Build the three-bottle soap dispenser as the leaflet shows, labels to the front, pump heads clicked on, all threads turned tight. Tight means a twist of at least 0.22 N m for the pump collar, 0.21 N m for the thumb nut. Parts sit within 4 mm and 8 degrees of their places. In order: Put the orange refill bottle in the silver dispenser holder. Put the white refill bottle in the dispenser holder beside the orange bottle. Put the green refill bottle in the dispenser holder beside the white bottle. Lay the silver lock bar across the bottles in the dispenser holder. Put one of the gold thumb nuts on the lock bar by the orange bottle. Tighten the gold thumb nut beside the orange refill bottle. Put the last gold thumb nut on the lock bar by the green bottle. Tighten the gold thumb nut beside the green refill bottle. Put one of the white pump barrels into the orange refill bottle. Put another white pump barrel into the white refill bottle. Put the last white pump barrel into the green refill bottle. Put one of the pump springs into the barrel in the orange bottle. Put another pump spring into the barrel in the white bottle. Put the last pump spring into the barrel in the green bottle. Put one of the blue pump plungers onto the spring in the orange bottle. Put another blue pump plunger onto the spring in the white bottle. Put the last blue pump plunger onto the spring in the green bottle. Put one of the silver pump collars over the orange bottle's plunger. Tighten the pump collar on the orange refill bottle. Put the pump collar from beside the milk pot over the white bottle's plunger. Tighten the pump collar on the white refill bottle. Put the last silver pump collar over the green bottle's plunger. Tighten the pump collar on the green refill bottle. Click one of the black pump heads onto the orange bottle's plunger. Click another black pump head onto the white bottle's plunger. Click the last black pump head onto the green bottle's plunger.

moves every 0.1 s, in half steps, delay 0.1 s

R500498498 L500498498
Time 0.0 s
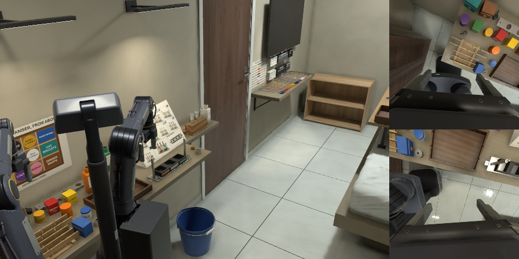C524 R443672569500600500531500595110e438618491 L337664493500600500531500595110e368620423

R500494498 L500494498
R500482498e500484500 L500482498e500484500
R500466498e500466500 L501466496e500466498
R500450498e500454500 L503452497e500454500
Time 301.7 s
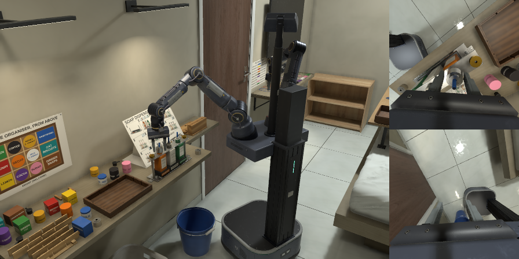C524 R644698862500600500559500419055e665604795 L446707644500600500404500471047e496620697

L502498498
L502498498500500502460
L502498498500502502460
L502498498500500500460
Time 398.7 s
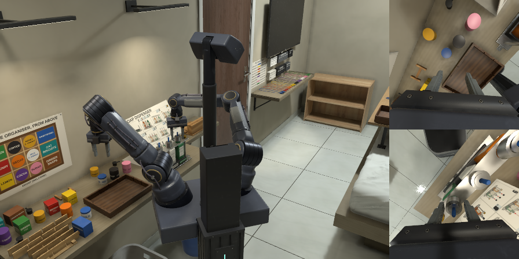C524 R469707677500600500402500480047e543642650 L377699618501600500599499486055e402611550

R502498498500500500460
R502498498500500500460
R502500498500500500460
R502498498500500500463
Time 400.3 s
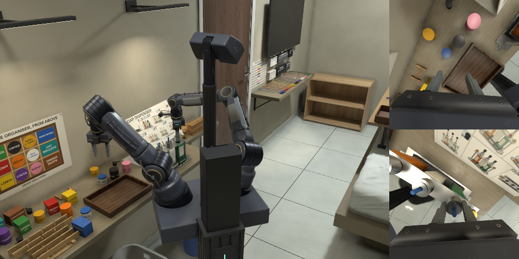C524 R469707676500600500504500600037e540633645 L377699618501600500599499486055e402611550

R502500500500614502500
R500500500502614500500
R500500500502616500500e488486489
R502500498502614502500
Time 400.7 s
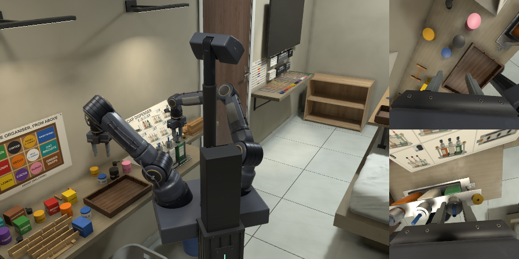C524 R469707676501600500574499567037e537630642 L377699618501600500599499486055e402611550

R502500500502616502500
R502500500502616502500
R502500500502614500500
R502500500502616500500e487486485
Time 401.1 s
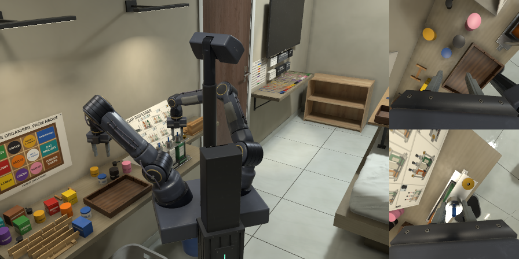C524 R469707676500600500600500492037e535626639 L377699618501600500599499486055e402611550

R502500500502614500500
R502500500502614502500
R502500498502614500500
R502500498502616500500
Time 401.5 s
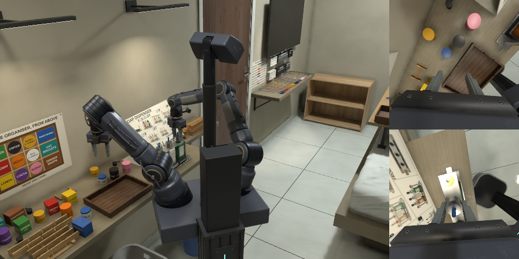C524 R469707677500600499563500422037e532623636 L377699618501600500599499486055e402611550

R502500498502614500500e483490482
R502500498502614500500
R502500498502608500500
R502498498502568500500
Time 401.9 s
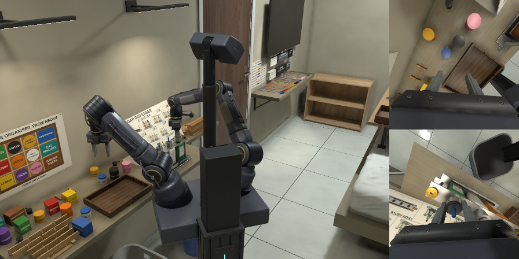C524 R469707677500600500487500401037e528621632 L377699618501600500599499486055e402611550

hold
R504498501500504500500
hold
hold
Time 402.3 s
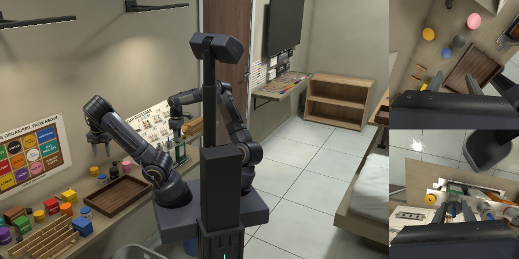C524 R469707677500600500467500406037e526620630 L377699618501600500599499486055e402611550

R502498498
R502498498502500500510
hold
hold
hold
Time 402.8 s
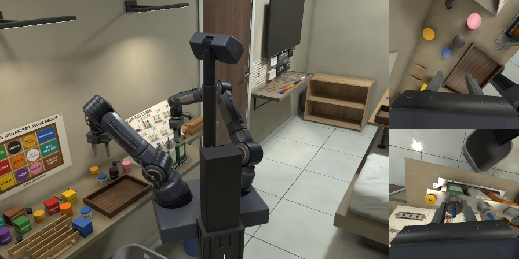C524 R469707677500600500467500406045e526620630 L377699618501600500599499486055e402611550

R502500498500494500500
R503500497500458500500
R502500498500420500500
R502498498500398500500e520514523
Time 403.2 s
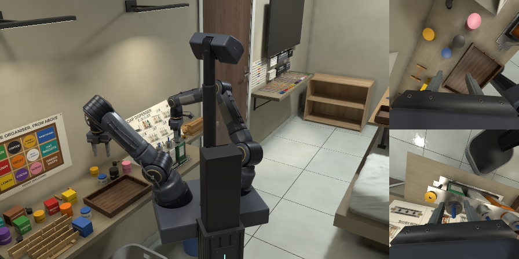C524 R469707677500600500486500401047e527620631 L377699618501600500599499486055e402611550

R502498498500394500500
R502498498500394500500
R502500498500392500500
R502500498500392500500
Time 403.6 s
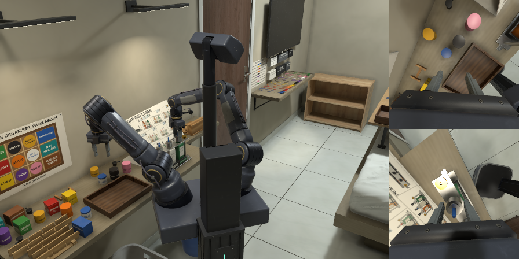C524 R469707677500600500557500418047e531622635 L377699618501600500599499486055e402611550

R504498499500392500500e518518520
R502498498500394500500
R502498498500394500500
R502498498500392500500
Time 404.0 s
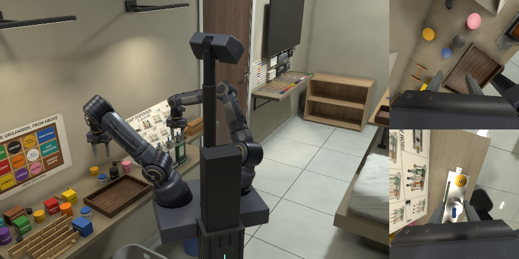C524 R469707677500600500598500479047e534625638 L377699618501600500599499486055e402611550

R502498498500392500500
R502500498500392500500e515520518
R502500498500394500500
R504500499500394500500
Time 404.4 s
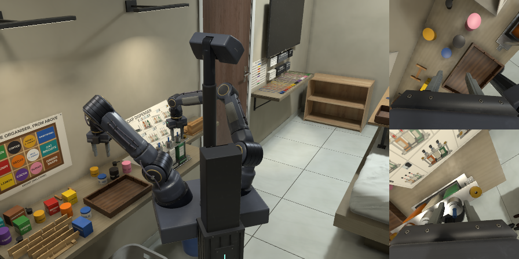C524 R469707677500600500584500554047e537628641 L377699618501600500599499486055e402611550

R502498498500394500500
R502498498500392500500e513522517
R502498498500392500500
R502500498500390500500
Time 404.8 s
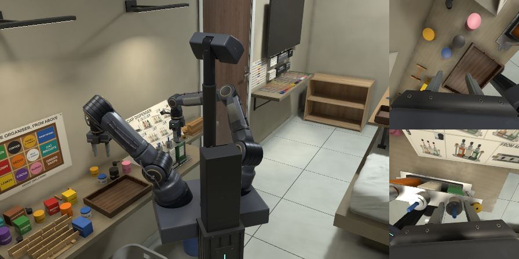C524 R469707677500600500525500597047e539632644 L377699618501600500599499486055e402611550

R502500498500392500500
R502498498500392500500
R502498498502400500500e510522512
R502498498502436500500
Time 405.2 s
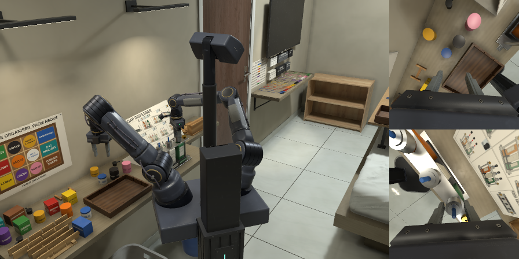C524 R469707677500600500451500587047e541635647 L377699618501600500599499486055e402611550

R502500498500474500500
hold
R503498497500500500460
R503498497500502500460
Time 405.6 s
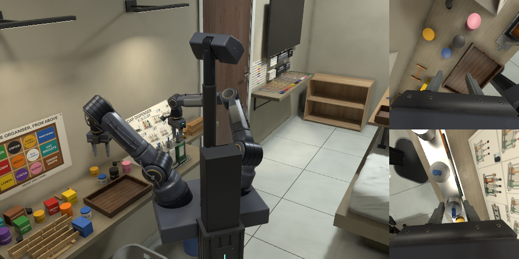C524 R469707677500600500435500576047e542637648 L377699618501600500599499486055e402611550

R502498498500502500460
R502500498500500500460
hold
hold
R502500498500508502500
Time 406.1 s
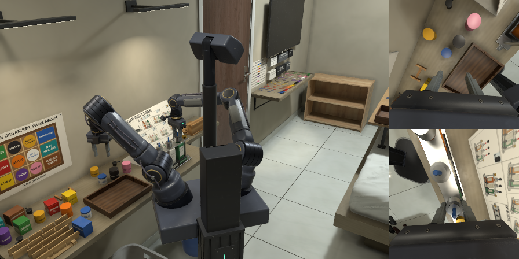C524 R469707677500600500435500576036e541637648 L377699618501600500599499486055e402611550

R502500498500542502500
R502500498500578500500
R502500498500600500500
R502500498500606500500
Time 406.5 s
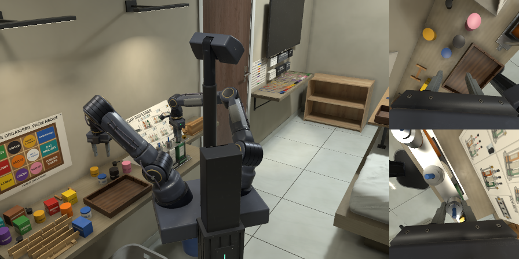C524 R469707677500600500457500590036e541636647 L377699618501600500599499486055e402611550

R502500498500604500500e492488492
R502500498500604500500
R502500498500604502500
R502500498502606500500
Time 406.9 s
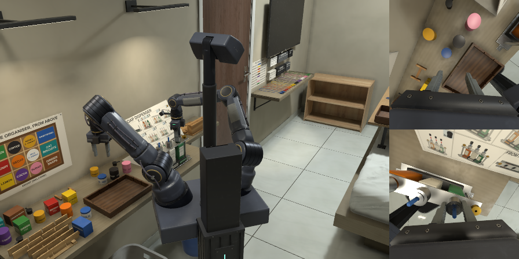C524 R469707677500600500530500595036e539632644 L377699618501600500599499486055e402611550

R502500498502606500500
R502500500500606500500e490490490
R502500500500606502500
R502500500502604500500
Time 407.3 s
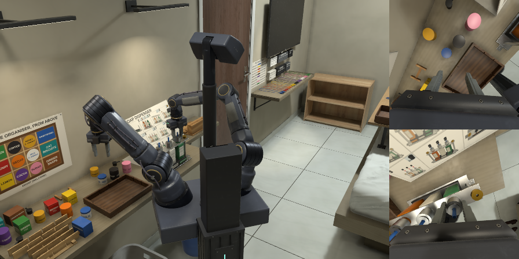C524 R469707677500600500587500550036e537629642 L377699618501600500599499486055e402611550

R502500498502606500500
R502500498502604500500
R502500498502604500500e488488487
R502500498502604500500
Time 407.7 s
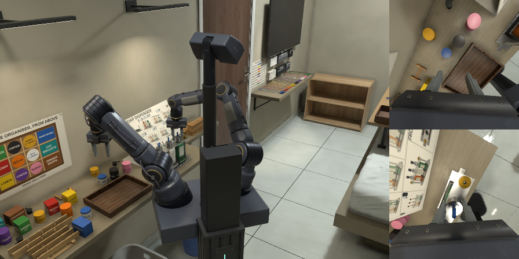C524 R469707677500600500598500478036e534625638 L377699618501600500599499486055e402611550

R502500500502604502500
R502500500502600500500
R502500500502582500500
R502500500502558500500
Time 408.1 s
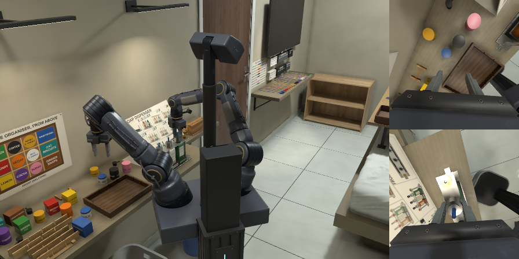C524 R469707677500600500559500419036e531623635 L377699618501600500599499486055e402611550

R502500498502530500500
R502500500502512500500
hold
hold
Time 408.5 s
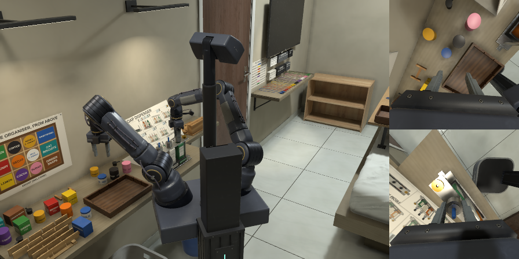C524 R469707676500600500535500406036e530622634 L377699618501600500599499486055e402611550

R502500500502510500500
R502500498502516500500
R502500498502514500500
hold
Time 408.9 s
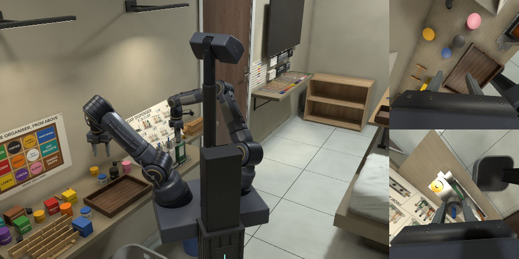C524 R469707676500600500530500405036e529622634 L377699618501600500599499486055e402611550

hold
R502500500502502500514 L493502484500496500488
R502496500 L483506468500490500500
R502480500 L463514443500484500500
